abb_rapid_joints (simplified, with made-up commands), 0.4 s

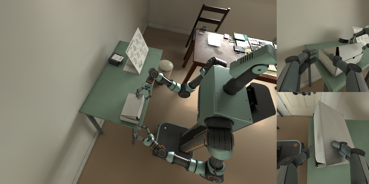R joints 12 -4 107 35 -104 13, 488 -73 928, 16 62 -77, 99 -5 16, 55, tips 0 -32 145, 12 32 147, -12 50 145. L joints -29 17 112 119 -24 -15, 455 192 930, 87 -50 -3, -50 -87 0, 29, tips 0 24 146, 12 -22 146, -12 -22 147. Torso joints 740. Base. Camera 416 488 1906, 10 -53 -84, -96 -27 5
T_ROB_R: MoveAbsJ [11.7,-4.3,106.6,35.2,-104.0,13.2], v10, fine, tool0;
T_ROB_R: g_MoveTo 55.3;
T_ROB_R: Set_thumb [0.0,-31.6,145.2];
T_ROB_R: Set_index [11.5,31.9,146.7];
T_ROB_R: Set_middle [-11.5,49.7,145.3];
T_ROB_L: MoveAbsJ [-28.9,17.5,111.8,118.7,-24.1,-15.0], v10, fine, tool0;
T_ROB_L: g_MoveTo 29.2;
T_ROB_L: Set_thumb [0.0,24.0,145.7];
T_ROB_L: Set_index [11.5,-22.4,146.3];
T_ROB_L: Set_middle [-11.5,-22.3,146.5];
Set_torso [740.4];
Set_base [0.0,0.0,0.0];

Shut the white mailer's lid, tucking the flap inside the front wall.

T_ROB_R: MoveAbsJ [12.3,-3.4,100.1,36.1,-104.6,14.8], v80, fine, tool0;
T_ROB_R: g_MoveTo 41.0;
T_ROB_R: Set_thumb [0.0,-31.8,145.3];
T_ROB_R: Set_index [11.5,31.4,146.8];
T_ROB_R: Set_middle [-11.5,4.2,141.5];
T_ROB_L: MoveAbsJ [-28.4,17.5,111.9,117.0,-23.9,-13.2], v20, fine, tool0;
T_ROB_L: g_MoveTo 30.0;
T_ROB_L: Set_thumb [0.0,24.3,145.8];
T_ROB_L: Set_index [11.5,-22.2,147.0];
T_ROB_L: Set_middle [-11.5,-22.6,146.6];
Set_torso [738.2];
Set_base [-0.1,0.1,0.0];
